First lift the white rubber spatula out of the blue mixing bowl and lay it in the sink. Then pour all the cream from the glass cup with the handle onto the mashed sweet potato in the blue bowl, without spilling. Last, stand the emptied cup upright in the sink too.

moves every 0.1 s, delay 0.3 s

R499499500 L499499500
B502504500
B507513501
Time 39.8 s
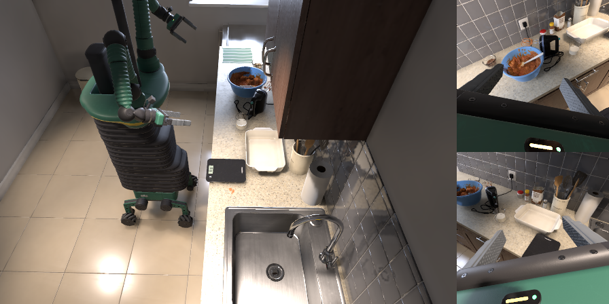C547 R452739529582542538551472419110e382659561 L443738736581549469448537423110e382658694

B513525501
B519536501
B524545502
B527550502
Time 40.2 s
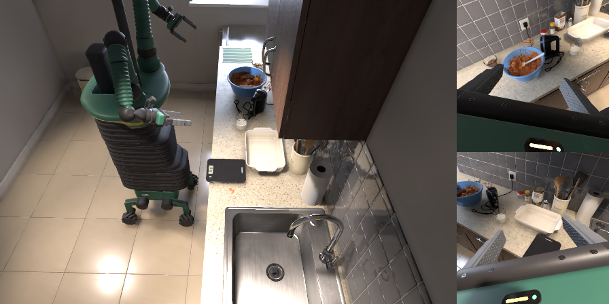C547 R453739531582542538551472419110e383659563 L443736737581549469448538424110e383658697

B528552502
B528550502
B525545502
B521537501
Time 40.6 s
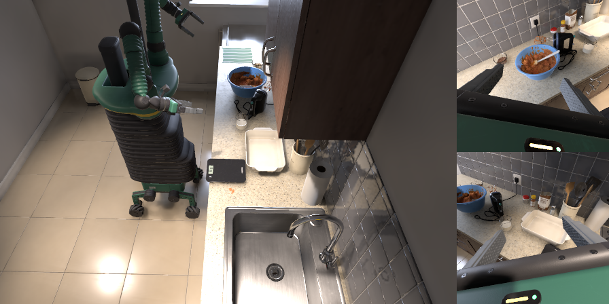C547 R466738554582542538552472419110e394658584 L456738760581549469448537423110e393658717

B515527501
B508515501
hold
hold
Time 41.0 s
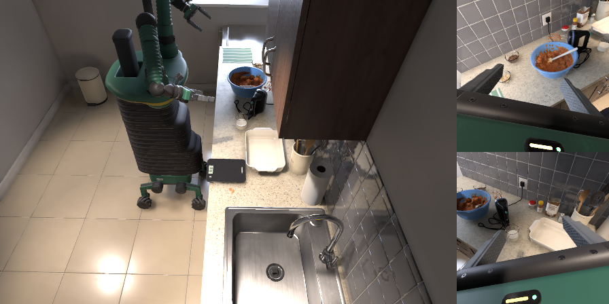C547 R478738574582543538552472420110e406659602 L467739781581549469448537423110e405658735

hold
hold
hold
hold
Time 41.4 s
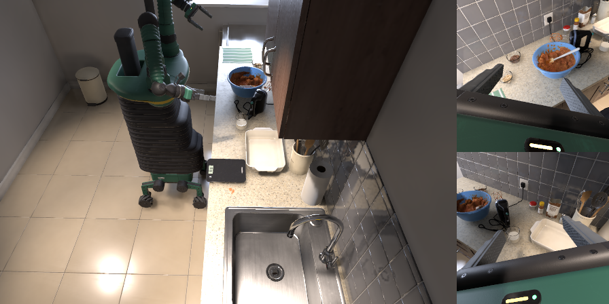C547 R479739574582542539552472420110e409659604 L467737781582549470449538423110e406658737

hold
hold
hold
hold
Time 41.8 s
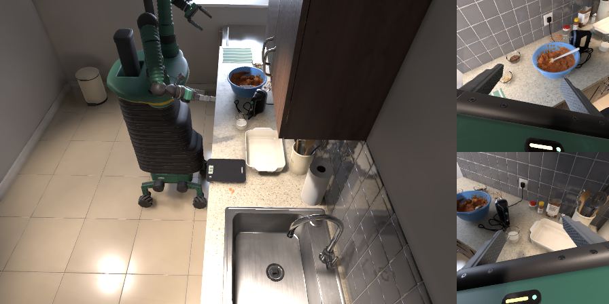C547 R479739575582542539552472420110e408659606 L467738781581549470449537423110e406658739

hold
R500502499e500503500 L500502499e500503500
R500508500e500509500 L500508500e500509500
R499514501e500516500 L499514501e500516500
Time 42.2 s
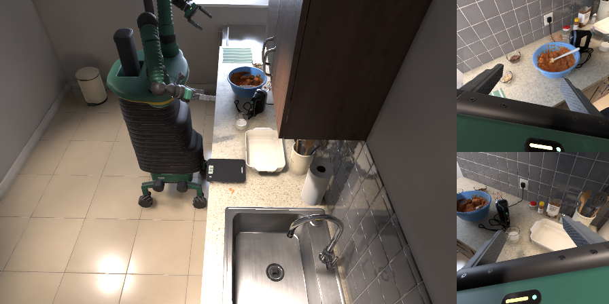C547 R479739575582542539552472420110e408659606 L467738781582549470449537423110e406658739

R499520501e500520500 L499520501e500520501
R499525500e501522497 L499525500e500522503
R500525500e501522497 L500525500e500522503
R500521500e500521499 L500521500e500521501
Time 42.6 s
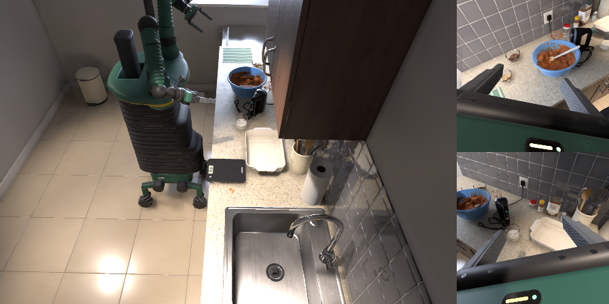C547 R479744575582542539552472420110e408662605 L467743781581549470449537423110e406662739

R499519500e500520500 L499519500e500520499
R499519500e500520500 L499519500e500520499
R499519500e500521500 L499519500e500521500
R499519499e500521500 L499519500e500521500
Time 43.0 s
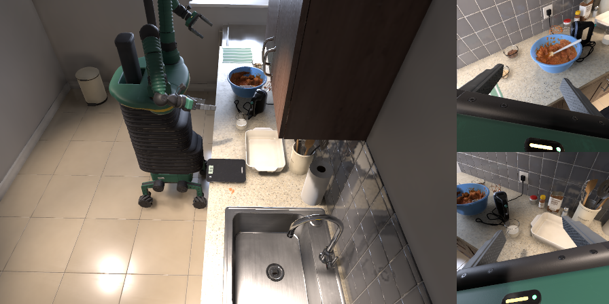C547 R479754575582542539552472420110e409672604 L467753781582549470449537423110e406671740

R499519500e500521501 L499519500e500521499
R500519500e500521501 L500519500e500521499
R500520500e500521500 L500520500e500521500
R499520500e500521500 L499520500e500521500
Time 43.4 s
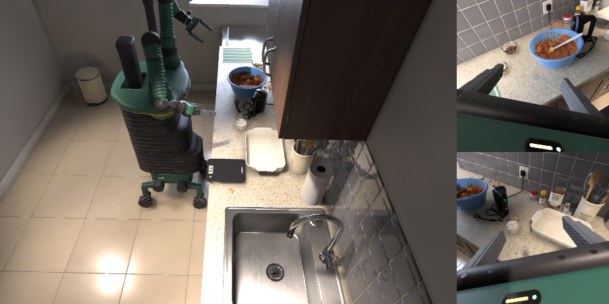C547 R479764575582542539552472420110e409683604 L467763781582549470449537423110e407682740

R499518500e499521501 L499518500e500521499
R499513500e498520505 L499513500e500520496
R499507500e499513504 L499507500e500513496
hold
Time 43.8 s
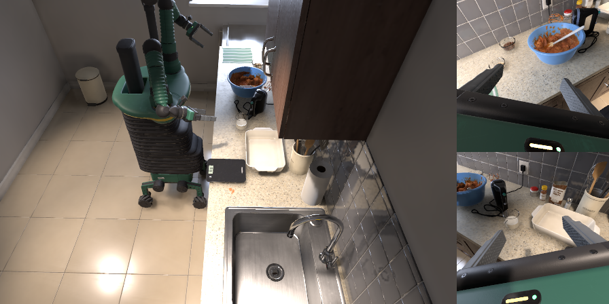C547 R479772575582542539552472420110e409690604 L467771781582549470449537423110e407689740

hold
hold
hold
hold
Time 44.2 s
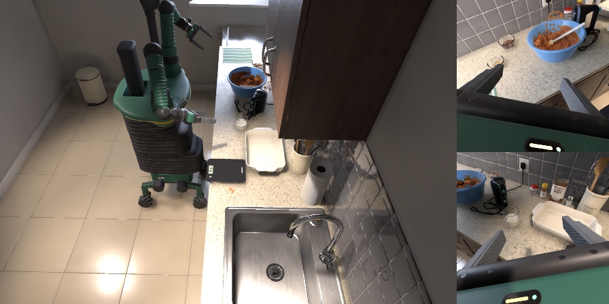C547 R479775575582542539553472420110e408695606 L467774781581549470449537423110e407695739

R511499507499499501500 L496499504500498500500
R523500515498498503500 L491499508500496500500
R534500523497496504500 L487499512500494500500
R540500528497496505500 L485500515500493500500
R542500531496496505500 L482500516500492500500
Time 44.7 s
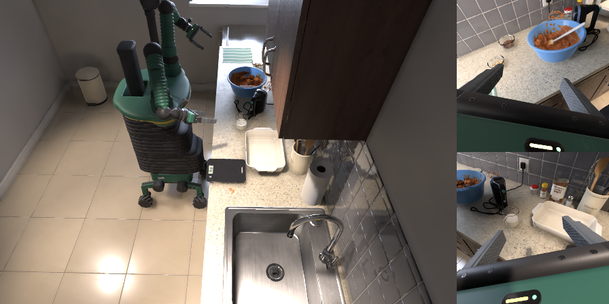C547 R482775577581544539554472420110e409695608 L465774782582549471450537422110e406694739

R541500533496496505500 L480499517500491500500
R539499536496496505500 L477499517500491500500
R535499539496496505500 L475499517500490500500
R531498542496496505500 L474499517500490500500
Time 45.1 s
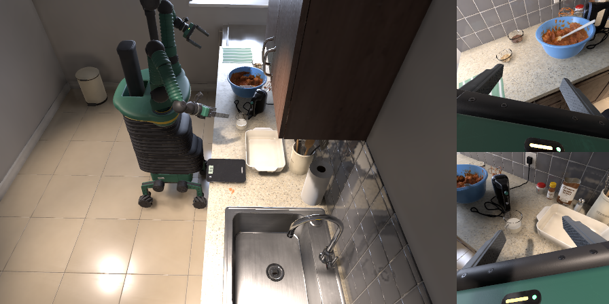C547 R499776589575551542561473426110e412694612 L459774788585549481459537417110e405694739

R528498544496496505460 L473499516500489500500
R524498547496496505460 L471499515500489500500
R520499549497496505460 L470499514500489500500
R517498550497497504460 L471499512500490500500
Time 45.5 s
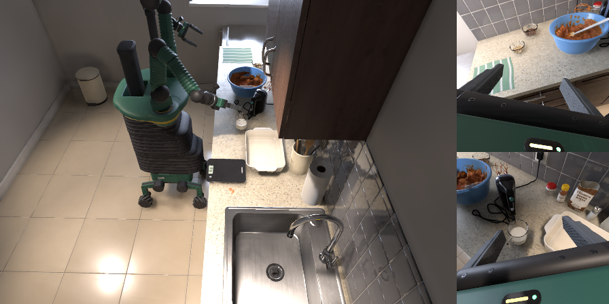C547 R514776606567560544568474431110e414694615 L448774796587549493472538412110e403695739

R514497551497497504470 L472499511500490500500
R511497552497496504500 L472499509500490501500
R508498552497496504500 L473499507500491501500
R506497552497496504500 L476499506500492500500
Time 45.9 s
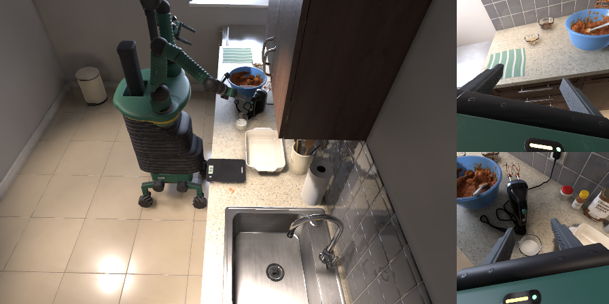C547 R522776625561566545573476436061e415694617 L437774801587549506485538409110e401695738

R503497553497497504500 L479499505500493500500
R500497554497497504500 L482499503500494500500
R498497553498497503500 L485499502500495500500
R498499552498497503500 L491498501
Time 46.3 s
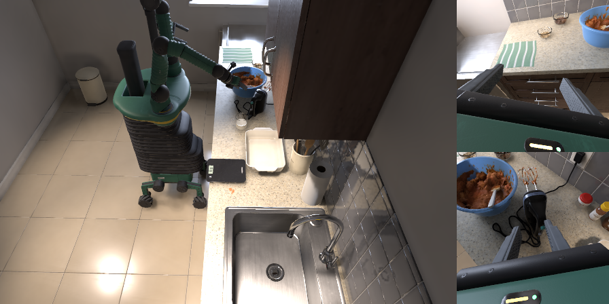C547 R526775648553572545578478442046e418694620 L426774805585549518498538407110e400695738

R499502552498496504500 L497498500500499500500
R501511550498497504500 L500499499
R504521546498498503500
R507531538499498502500
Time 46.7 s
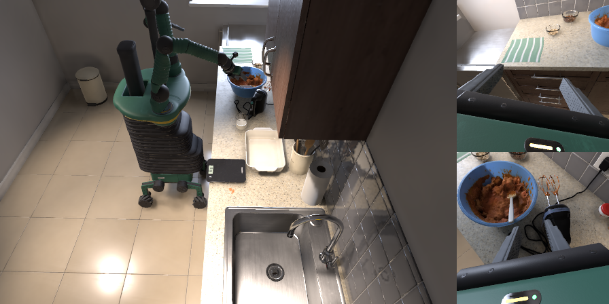C547 R525775674546577544583481447046e425696623 L420774806584549524504537407110e399695737

R508536529
R507533517
R505524507
R502513501 L498498498
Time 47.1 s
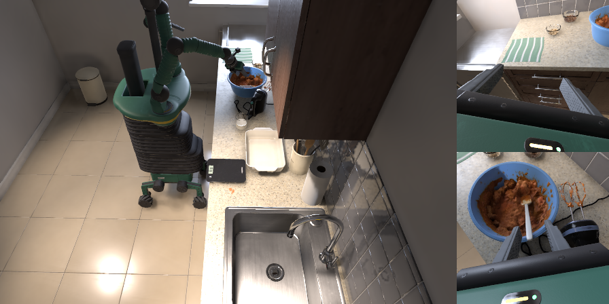C547 R527784692541580543585483451046e435700628 L420774806584549524504537407110e399695737

hold
hold
R498498498500500500500
hold
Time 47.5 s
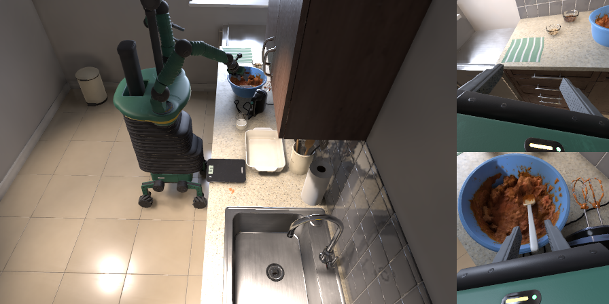C547 R530796698541580544586484451046e443704631 L420774806584549524504537407110e399694737

hold
R499498498 L499498499
R499497498 L498497499
hold
hold
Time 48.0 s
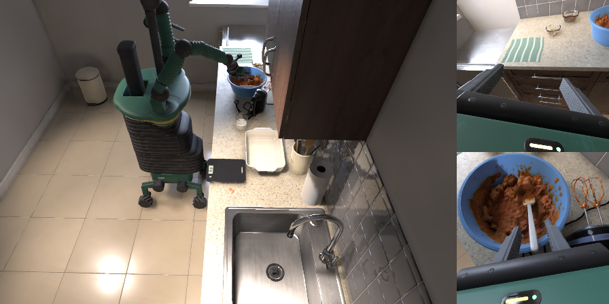C547 R529795697540580544586484451046e443704631 L420774806584549524504537407110e399695737

hold
R500508502500500500496
R502518504
R504524506500499500496
R505525507
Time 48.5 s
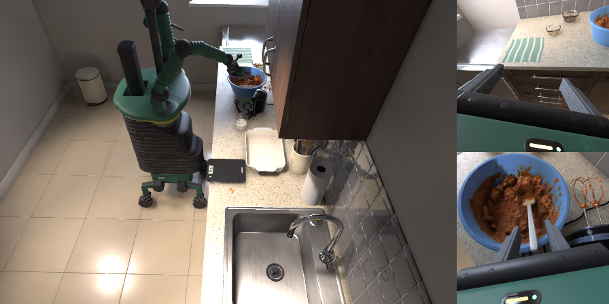C547 R529795697541580544585484451046e443704630 L420774806584549524504537407110e399694737

R505522506
R503517505
R503513504
R503511503
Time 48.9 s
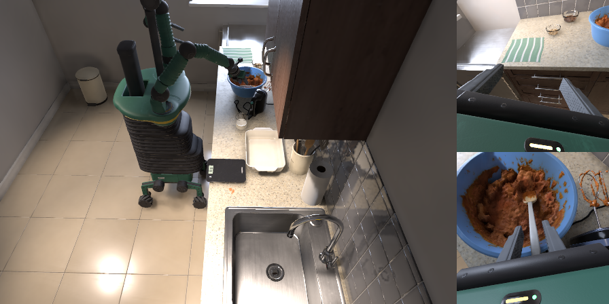C547 R531805700540581544586484452038e449708633 L420774806584549524504537407110e399694737

R501506501
R499501500
hold
R499498499500500500496
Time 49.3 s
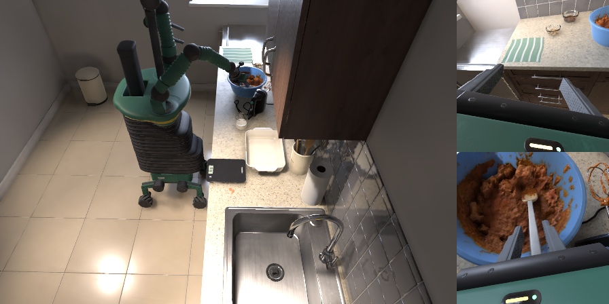C547 R533812702540581544586484452038e454712635 L420774806584549524504537407110e399694737

hold
hold
R499499499500500500496
hold
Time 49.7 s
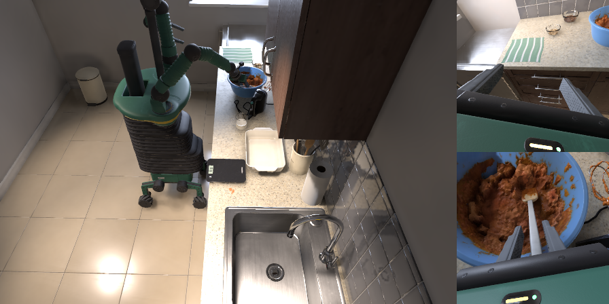C547 R533813702540581544586484452034e454712635 L420774806584549524504537407110e399694737

R499498499500500499496
hold
R498498499500500500496
hold
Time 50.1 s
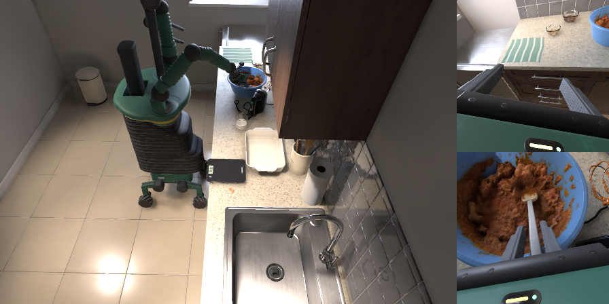C547 R533813702540581544586484452026e454712635 L420774806584549524504537407110e399694737

R499499499500500500496
hold
R499498499501500500496
R499498499
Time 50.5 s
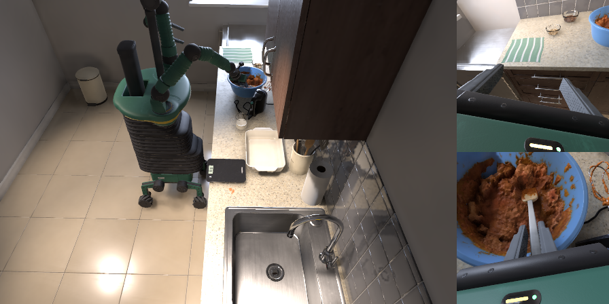C547 R533813702540581543586483452022e453712635 L420774806584549524504537407110e399694737

R499498499500500500496
hold
R499498499500500500496
hold
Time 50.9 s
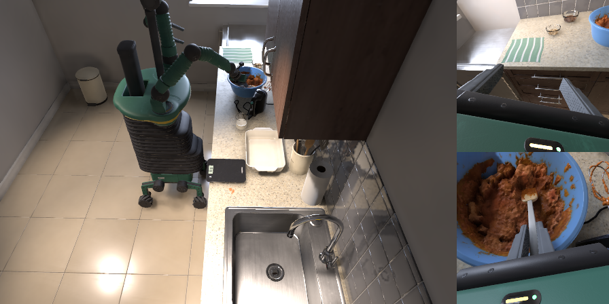C547 R533813702540580544586484451016e454712635 L420774806584549524504537407110e399694737

hold
R496487494e495494493
R492476490
R489467486
R489464485
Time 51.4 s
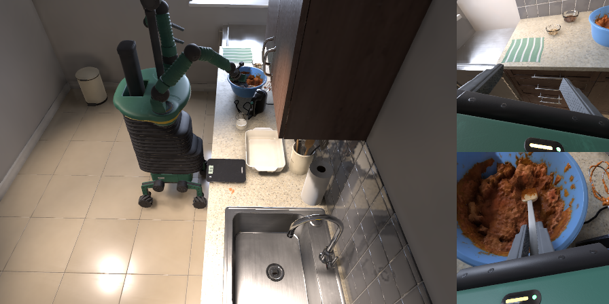C547 R533812702540581544586484452016e453711634 L420774806584549524504537407110e399694737

R489462485502502500500
R489462485503503501500
R489458484504505501505
R488453482506507502500
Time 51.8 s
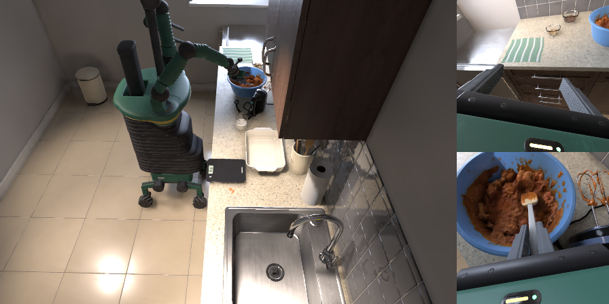C547 R529799697541580544586483451016e443704629 L420774806584549524504537407110e399694737

R486453477507509502500
R485456471507509502500
R485467462506507502500
R485479455504504501500
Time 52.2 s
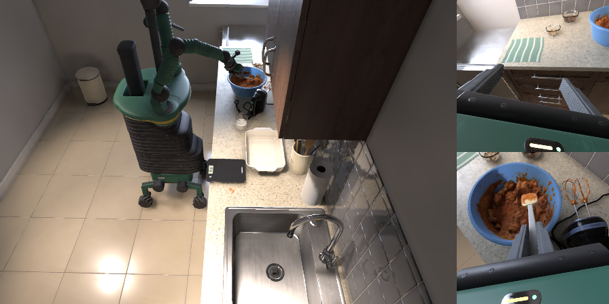C547 R525781690543578546581489442016e428697625 L420774806584549524504537407110e399694737

R487490450503503501500
R487498447
R488501446501501501500
R488501446
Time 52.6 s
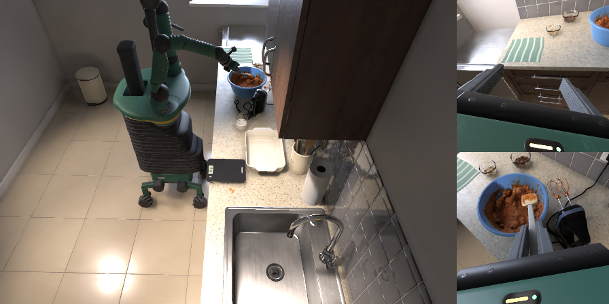C547 R519769673546575547575495435016e413693625 L420774806584549524504537407110e399694737

R487501446501501500500
R487502446
R487502446501501501500
R488502446
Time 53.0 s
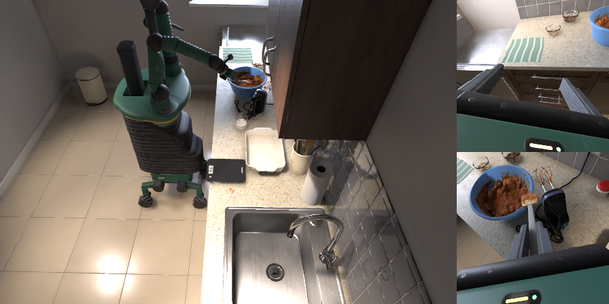C547 R514769651547574548574496433016e408693625 L420774806584549524504537407110e399694737

R488502446501501501500
R488502446501502500500
R488502445
R487502446500501500500
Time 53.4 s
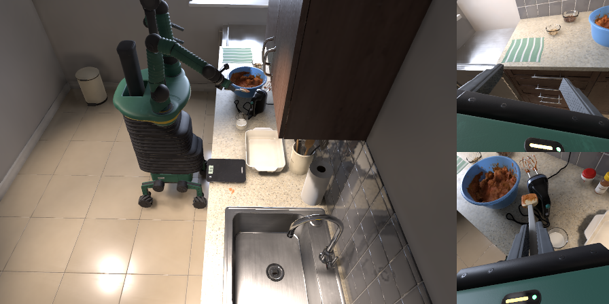C547 R509770628547574548573497432016e409693622 L420774806584549524504537407110e399694737

R487502446501501501500
R488502446
R488502447501501500500
R489502450501502500500
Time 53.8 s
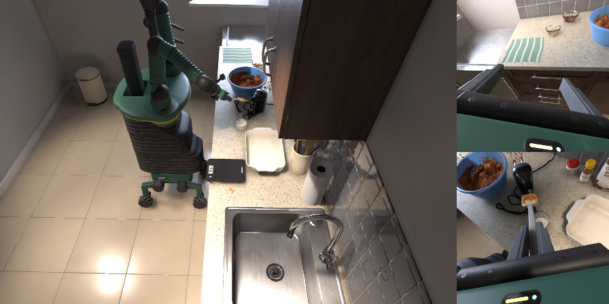C547 R503771606548573548572498431016e413694615 L420774806584549524504537407110e399694737

R491501461e507506479
R493500473
R496499486
hold
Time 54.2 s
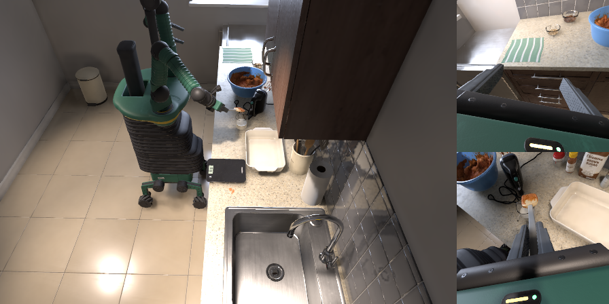C547 R499772584548573548571500429016e418696606 L420774806584549524504537407110e399694737

hold
hold
hold
hold
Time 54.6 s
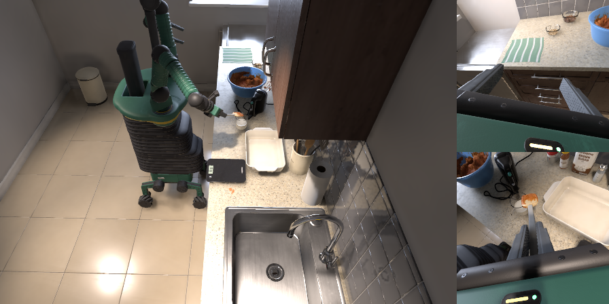C547 R498773578549573548571500429016e419697604 L420774805584549524504538407110e399694737

hold
R500499501
hold
hold
hold
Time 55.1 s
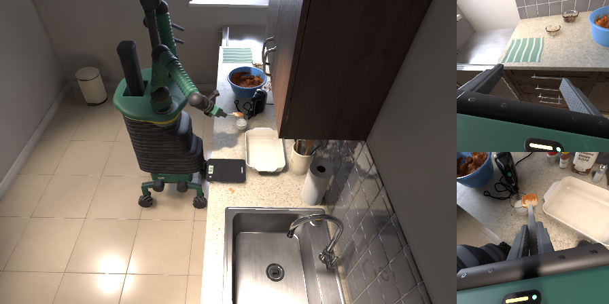C547 R498773579549573548571500429016e419697604 L420774806584549524504537407110e399694737

hold
B500495500
B500489500
B500483500
B501478500
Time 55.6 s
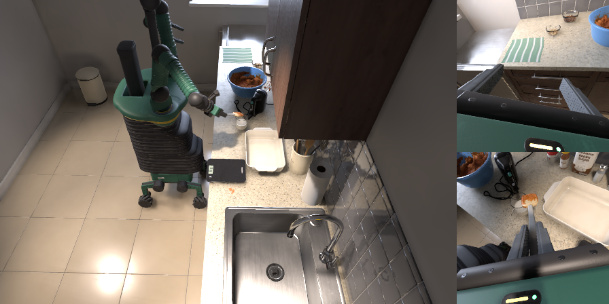C547 R498773579549573548571500429016e419697604 L420774806584549524504537407110e399694737

B501472500
B500467500
B500462499
B501458499
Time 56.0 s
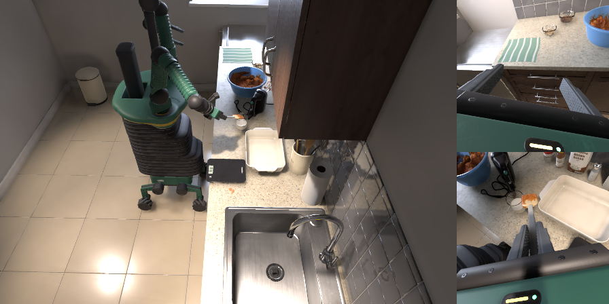C547 R498772571549573548571499429016e419697597 L420774798584549524504537407110e399694730

B501453500
B501448500
B501444500
B501441500
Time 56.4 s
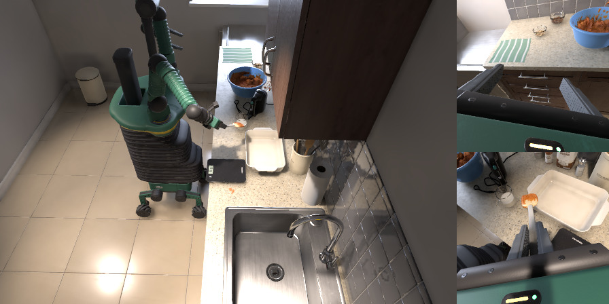C547 R497773553549573548570499429016e419697580 L420774780584549524504537407110e399694713

B501438499
B501436499
B501433500
B501431500
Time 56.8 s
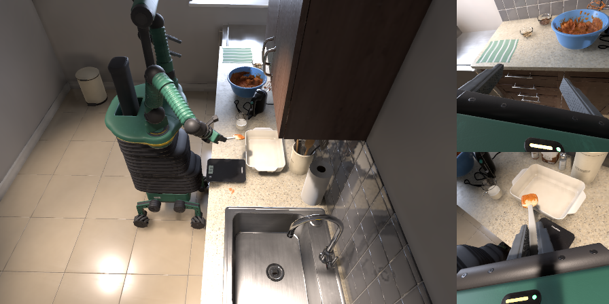C547 R497773528549573548570500429016e419697556 L420774754584549524504537407110e399694689

B501429499
B501428499
B501428500
B501428500
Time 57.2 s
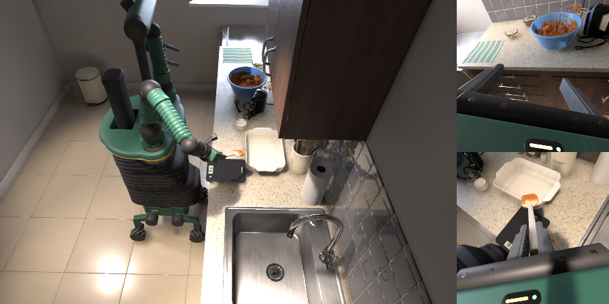C547 R497773493549573548570500429016e418697518 L420774720584549523504537407110e398694652

B501428499
B501428499
B501430499
B501431500
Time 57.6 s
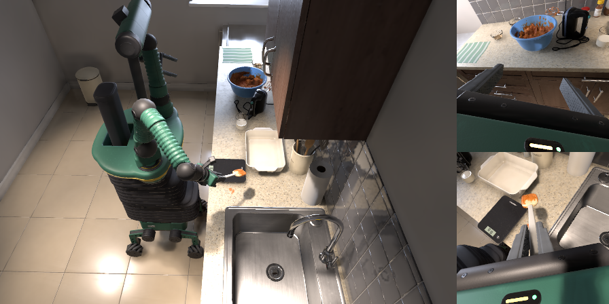C547 R496773461549573548570500429016e417697486 L420774688584549523504537407110e398694620

B501433500
B501436499
B501440499
B501443500
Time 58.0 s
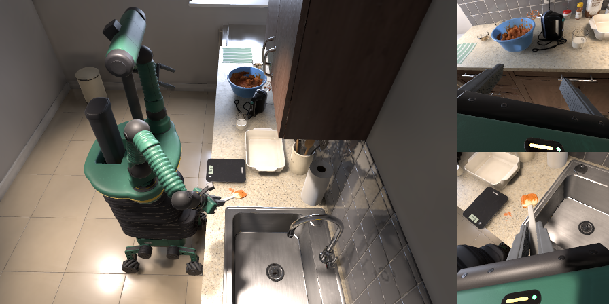C547 R496773433549573548570500429016e417697463 L419774660584549523504538407110e398694596

B501446500
B501450500
B500454500
B500459499
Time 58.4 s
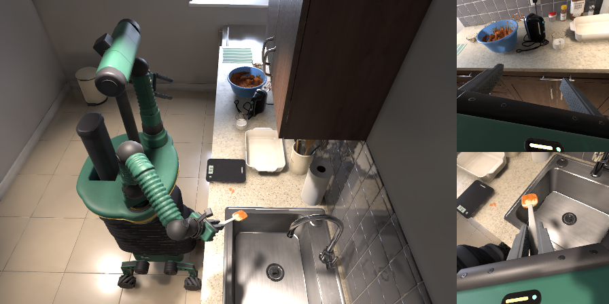C547 R495773403549573548570500429016e417697429 L419773631584549523504538407110e397694563

B501464499
B501469500
B500474500
B500480500
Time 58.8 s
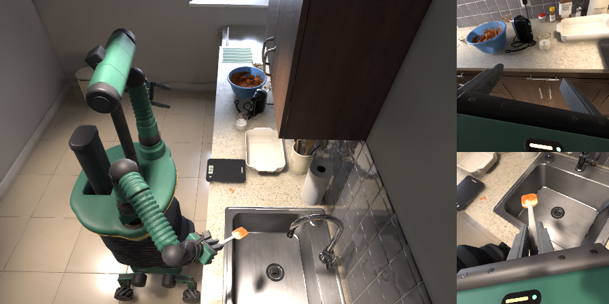C547 R495773386549573548570500428016e416697415 L419773614584549523503538407110e397694548

B500485500
B500491500
hold
hold
